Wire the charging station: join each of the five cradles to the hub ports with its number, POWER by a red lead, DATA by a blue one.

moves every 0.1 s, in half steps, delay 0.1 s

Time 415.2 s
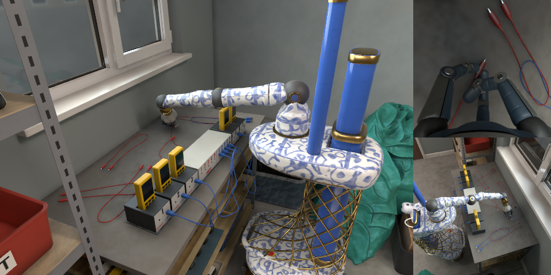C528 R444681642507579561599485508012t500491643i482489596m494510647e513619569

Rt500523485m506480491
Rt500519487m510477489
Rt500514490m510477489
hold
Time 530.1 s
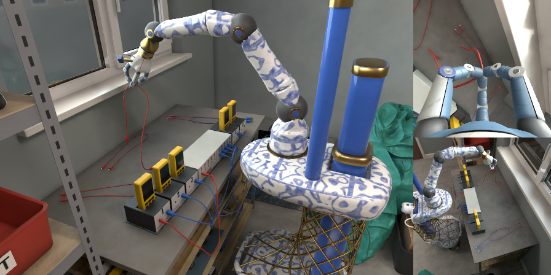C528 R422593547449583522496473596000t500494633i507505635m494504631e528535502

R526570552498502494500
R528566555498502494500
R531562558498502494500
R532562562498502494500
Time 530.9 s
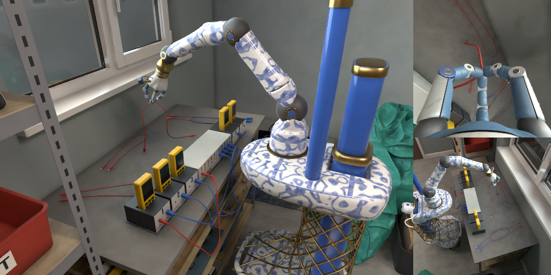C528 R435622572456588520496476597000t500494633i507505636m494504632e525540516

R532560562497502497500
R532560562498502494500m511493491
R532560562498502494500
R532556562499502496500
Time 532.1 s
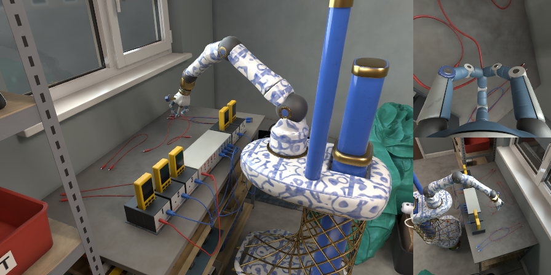C528 R458658614466592517498481598000t500494633i507505636m494504632e523561548

R535550565499502496500
R538550565
R534546558500500497500
R527538550499502498500
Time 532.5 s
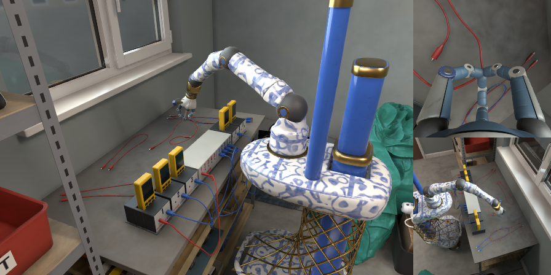C528 R466669628468594516498483598000t500494633i507505636m494504632e525573558

R520530538499502498500
R516522528
R509510513502500499500
hold
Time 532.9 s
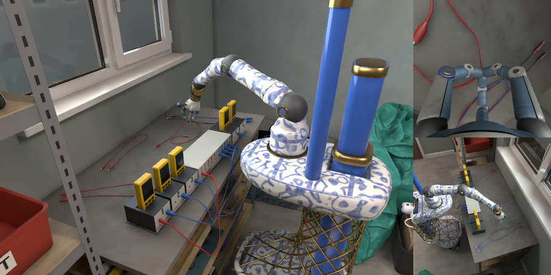C528 R469674634470594515498483599000t500494633i507505636m494504632e526580562

R500500500
hold
hold
R500498500
hold
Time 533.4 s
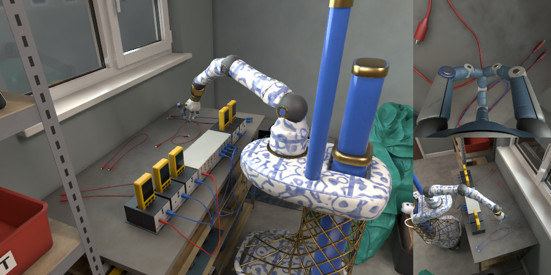C528 R469674634470594516499483599000t500494633i507505636m494504632e526580562

R498498501
hold
hold
hold
hold
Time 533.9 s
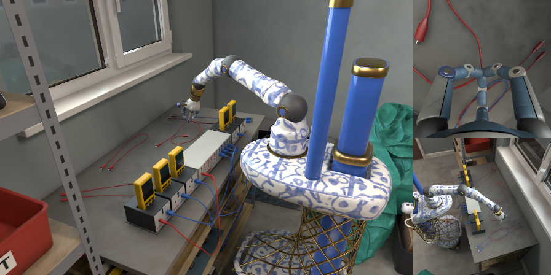C528 R469674635470594516499483599000t500494633i507505636m494504632e526580562

Rt500507496i487491490m508495495
Rt500492507i502500505m495502507
Rt500466517i532518516m466520519
Rt500441515i554531513m449530517
Rt500442507i553530507m448530508
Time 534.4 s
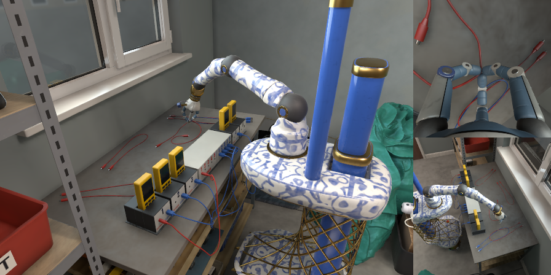C528 R469674635470594516499483599036t500473647i521513648m477513646e526580562

Rt500459498i536521497m462521497
Rt500479496i519511495m479512495
Rt500490497
Rt500495498i505503498
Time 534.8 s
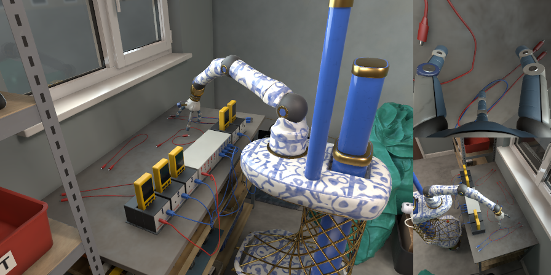C528 R469674635470594516499483599142t500421648i568539648m431540648e526580562

R504490499t500497499
R509474495
R512462492t500501500
R513456494t500501500
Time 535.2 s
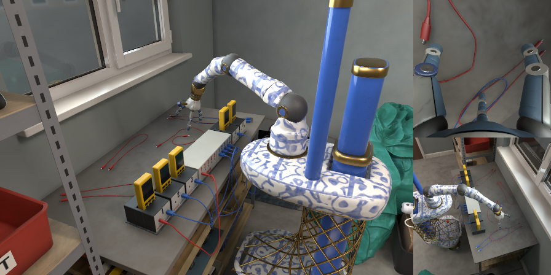C528 R470671634470594516499483599142t500417647i571541647m429541647e527575561

R513460494
R512468495
R506480498
R502490499
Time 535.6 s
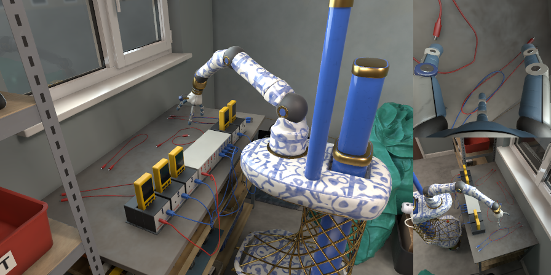C528 R473663633470594516499483598142t500418647i571541647m429541647e529570559

hold
hold
hold
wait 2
R500502500
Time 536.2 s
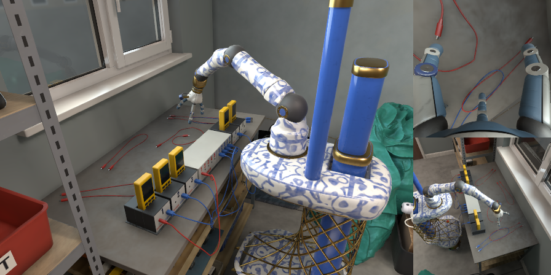C528 R473662633470594516499483599142t500418647i571541647m429541647e529569559

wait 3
Rt500502499i499499499m502499499
Rt500507502i485491505m511494504
Rt500508502i480488506m512493504
Rt500510502i480488505m513492503
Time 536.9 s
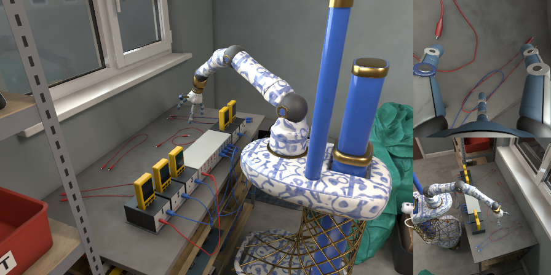C528 R473663633470594516499483599136t500422647i564537649m434538649e529570559

Ri479488503
Rt500506501i479488501m507496500
Rt500507500i479488499m507496499
Rt500508500i480488497m507496499
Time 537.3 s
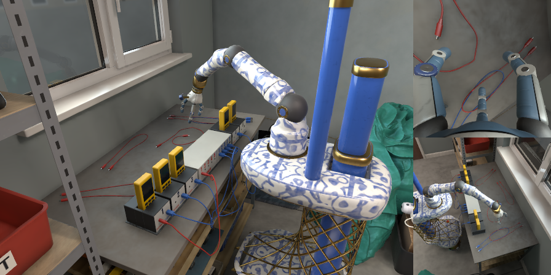C528 R473663633470594516499483599101t500432649i538522654m446531651e529570559

Rt500508499i480489495m507496499
Rt500510499i481489494m507496499
Rt500511498i481489492m506496498
Ri482490491m506497498
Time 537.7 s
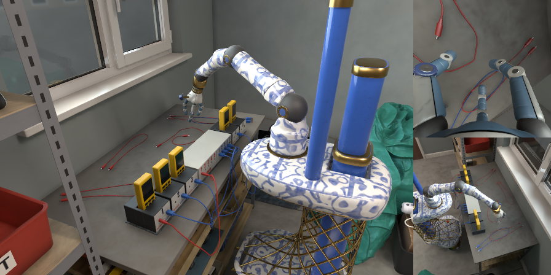C528 R473663633470594516499483599068t500444648i515508648m455526649e529570559

R499500496500498500500i483490489m505497498
R489500481500486506500i484491488
R475502458498474510500i485491486
R461506436496460514500i487493487
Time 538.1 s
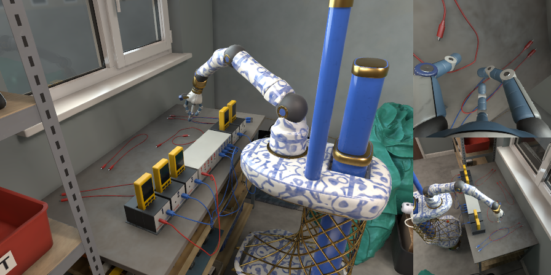C528 R471663630466593513492483598053t500450647i494497635m461523647e530568559

R448508418496446517500i491495489
R443508409493440519500i495497491
R441510403490438519500i497498492
R438512403486436517500i498499493
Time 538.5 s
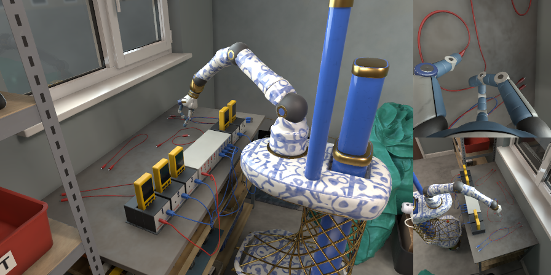C528 R459665611454589494456484588061t500450647i483490622m461522647e534569562

R439514407485436516500i498499493
R448514421486446515500i499499493
R461510436488458510500t500504499i499499493
R471508454490468506500t500505498i500500493
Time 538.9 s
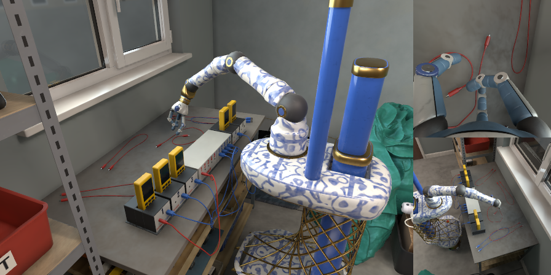C528 R447667592454582466425485564062t500450647i481489613m461522647e529581564

R480506467493478504500i500500493
R489504481495488504500t500503498i500500493
Rt500503498i500500493
Rt500503498i500500493
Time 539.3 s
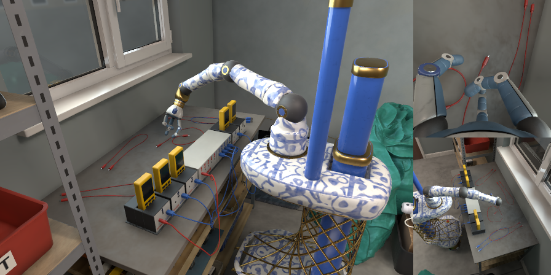C528 R443668585457579456417485553059t500455644i481489604m461522647e526587564

Rt500502498i501501493
Rt500502498i501501494
Rt500502498 B506500500
Rt500503498 B515500500
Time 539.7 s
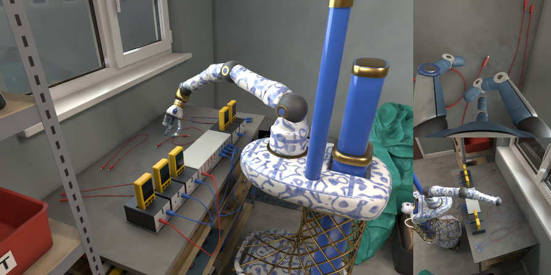C528 R443668585457579456417485553056t500458642i482490596m461522647e525587565

B523500500
B524500500
B519500500
B510500500
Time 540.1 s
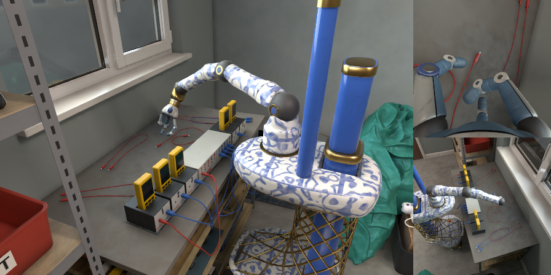C528 R435669590457579456417485553054t500461640i482490595m461522647e517587569

hold
hold
hold
hold
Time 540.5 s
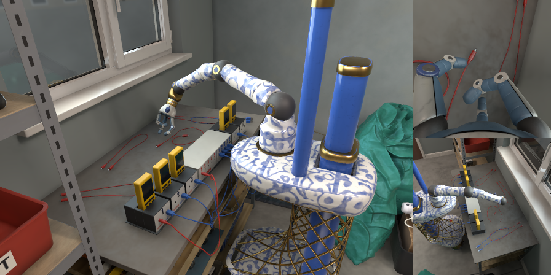C528 R434668590457579456417485553054t500461640i482490595m461522647e517587569

hold
Rm505497500
Rm511494502
Rm508495503
Rm509495502
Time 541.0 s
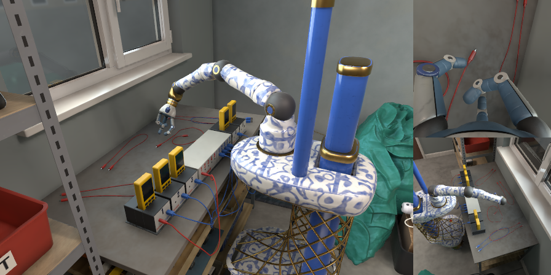C528 R434668590457579456417485553049t500461640i482490595m467519648e517587569

Rm511494500
Rm513493499
Rm513493498
Rm513492497
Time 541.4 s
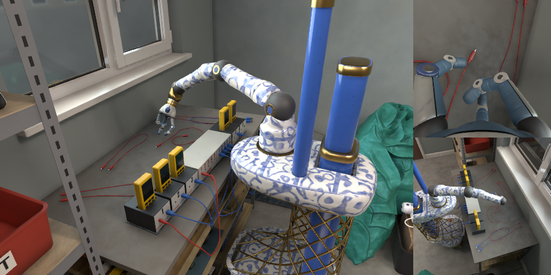C528 R434668590457579456417485553040t500461640i482490595m479512649e517587569

Rm513492496
Rt500499500m512493496
Rt500499501
hold
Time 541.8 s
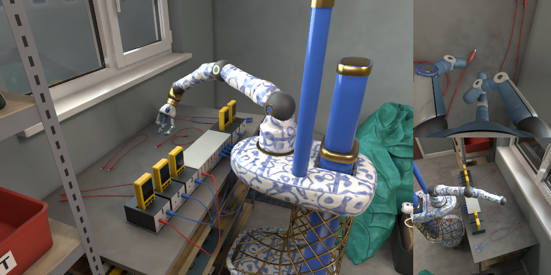C528 R434668590457579456417485553029t500461640i482490595m494503645e517587569

R499502498t500499501
R495514488500504500500
R489528478500506500500t500499501
R487538472500508500500
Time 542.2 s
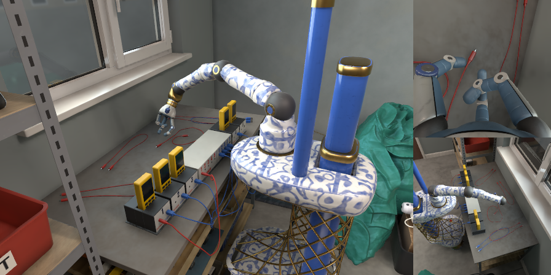C528 R433671589456579456418485555028t500460641i482490595m496502644e516587569

R488542474500508500500
R492536481
R495530491500502500500
R497524497
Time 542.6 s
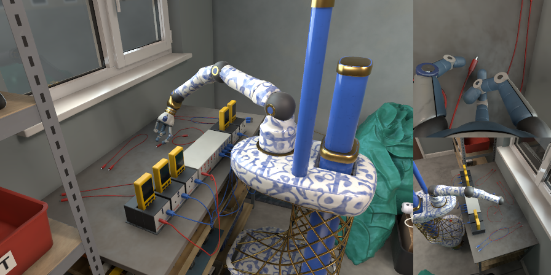C528 R431679584455579458420485558028t500459642i482490595m497502644e515589569

R500516500
R500512500
R500510500
Rt500502498
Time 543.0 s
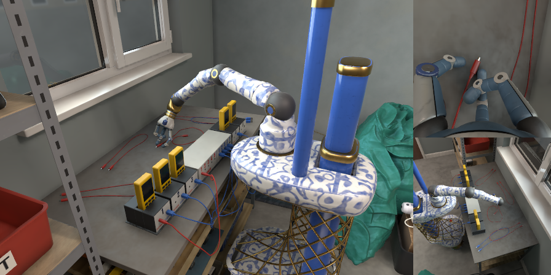C528 R430682584455579458420485558028t500459642i482490595m497502644e514592569

Rt500502498
hold
hold
R501500502
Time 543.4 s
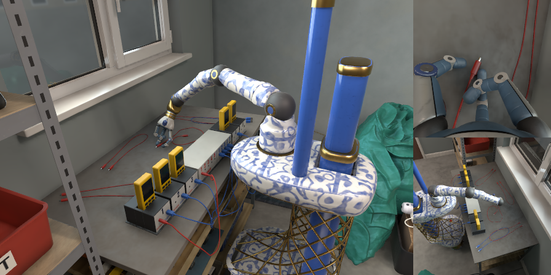C528 R430683584455579458420486558026t500461639i482490595m497502644e514592569

Rt500501499
Rt500501499
R500498500t500501499
hold
hold
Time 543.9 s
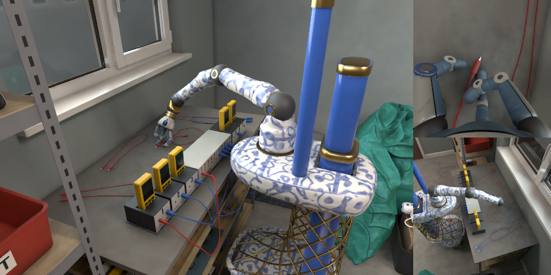C528 R430683584455579458420485558026t500462638i482490595m497502644e514591569

R500500500
hold
Rt500509500
Rt500515503
Rt500513504
Rt500514503
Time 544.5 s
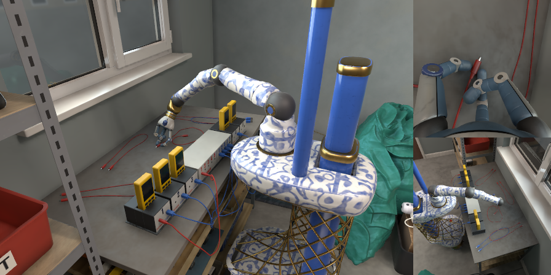C528 R430683584455579458420485558017t500475641i482490595m497502644e514591569

Rt500517499
Rt500519496
Rt500522492m499498500
Rt500524486m500492498
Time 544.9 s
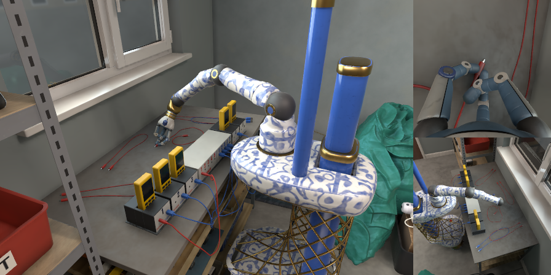C528 R430682584455579458420485558012t500490642i482490595m495510646e514591569

Rt500524485m502484495
Rt500520487m507479491
Rt500516489m509478490
Rt500511492
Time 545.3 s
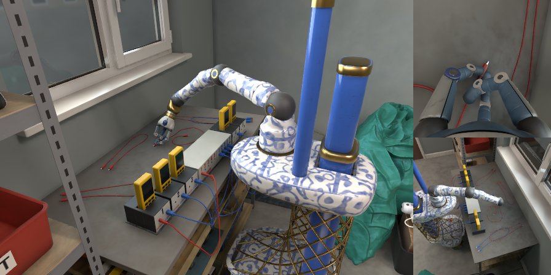C528 R430683584455579458420485558011t500495641i482490595m495514646e514591569

hold
R500496500
R503480503
R508460506
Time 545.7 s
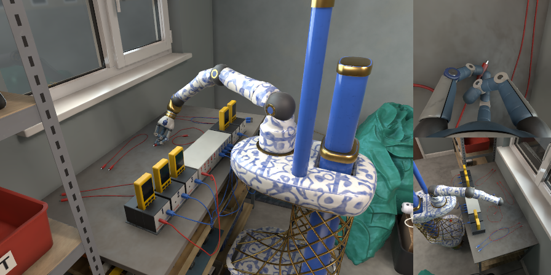C528 R431681584455579458420485558011t500493642i482490595m496512646e515590569

R511448509
R509444511
R508452509
R508464506
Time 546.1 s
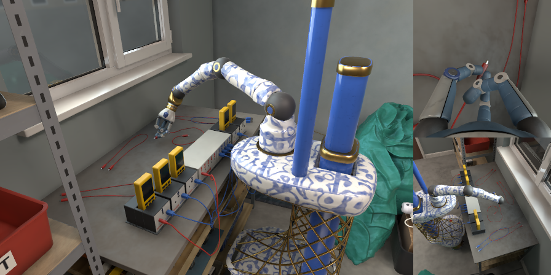C528 R433670586454579459420485559011t500493642i482490595m496512646e518582569

R504482502
R500494500
hold
hold
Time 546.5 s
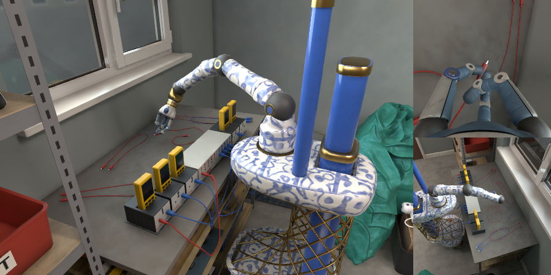C528 R433668587455579458420485558011t500493642i482490595m496512646e518581568

R508476491499502498500
R516448481500506497500
R525420471499510496500
R531402465496512495500
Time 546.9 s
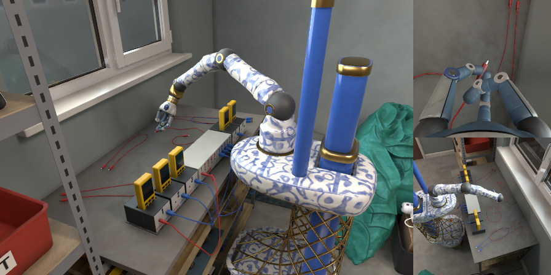C528 R436658583454579460423486562011t500493642i482490595m496512646e522569566

R536390462496512495500
R536384459496512495500
R536382459496514498500
R537382460498514501500
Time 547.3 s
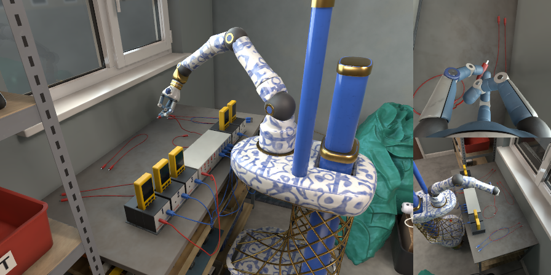C528 R444633574451579464430489570011t500493642i482490595m496512646e532547555

R538380462498514504500
R537380463498514504500
R537380466498512504500
R538380470497512505500
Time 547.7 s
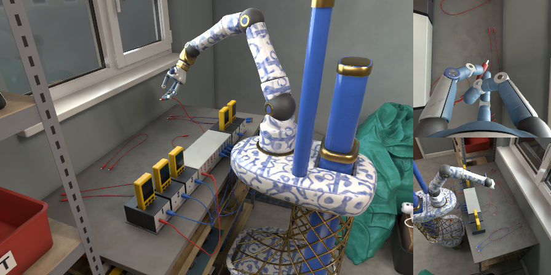C528 R452608566445578469438487578011t500493642i482490595m496512646e545531538

R536378477495514504500
R535376483494514502500
R533374490494514502500
R533378498494514502500
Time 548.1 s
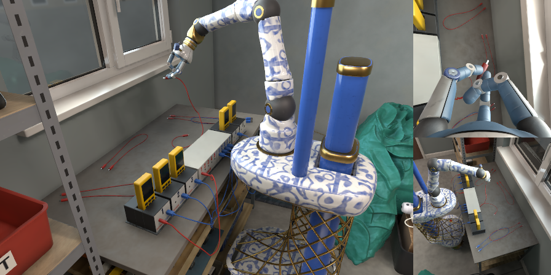C528 R459581562439575474448487584011t500493642i482490595m496512646e554523522

R528396502496512501500
R521418503496508501500
R515438503496506501500
R511456504
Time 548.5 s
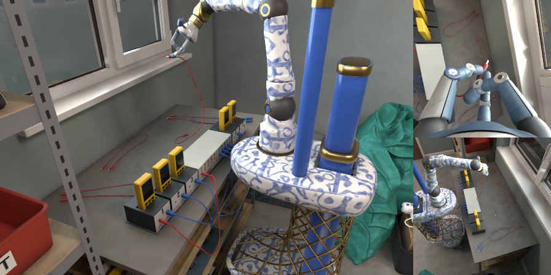C528 R465562563437574476454489588011t500493642i482490595m496512646e557522517

R506478500498502501500
R502494499
hold
hold
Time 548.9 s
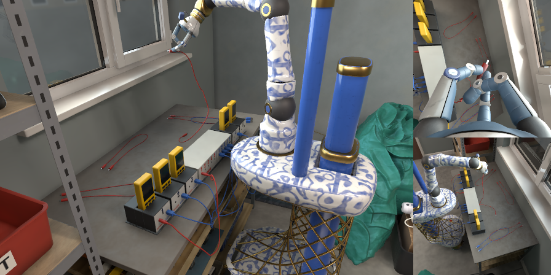C528 R465560563436573477455490589011t500493642i482490595m496512646e557522516

hold
hold
B498503500
B494507500
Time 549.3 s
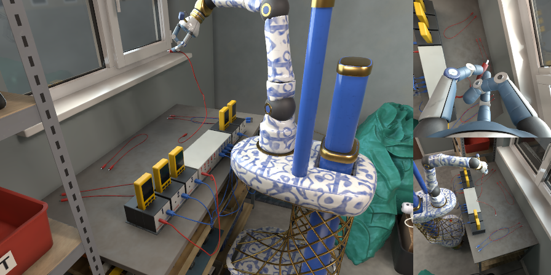C528 R465560562436573476455490589011t500493642i482490595m496512646e558522516

B490513500
R502498499 B486518500
B482523500
B479526500
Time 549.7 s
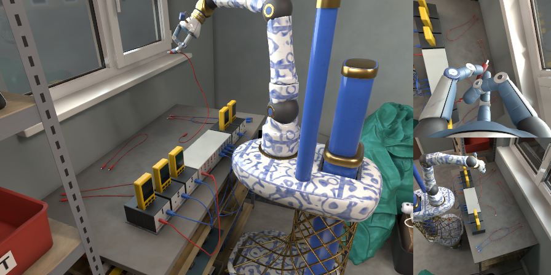C528 R467560553436573476455490589011t500493642i482490595m496512646e559522507

B476529500
B474532500
B473534500
B472535500
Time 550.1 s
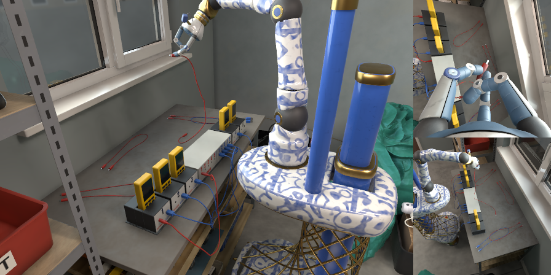C528 R471560536436573476455490589011t500493642i482490595m496512646e563522489

B472535500
B472535500
B473534500
B475531500
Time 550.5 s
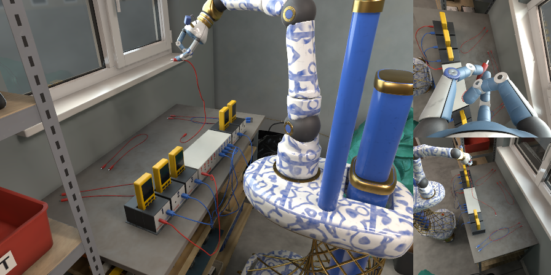C528 R474560517436573476455490589011t500493642i482490595m496512646e567522470

B478528500
B481524500
B484520500
B488515500
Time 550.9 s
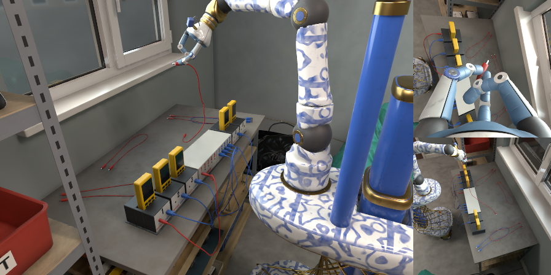C528 R477560503436573477455490589011t500493642i482490595m496512646e569522457

B492510500
B496505500
hold
hold
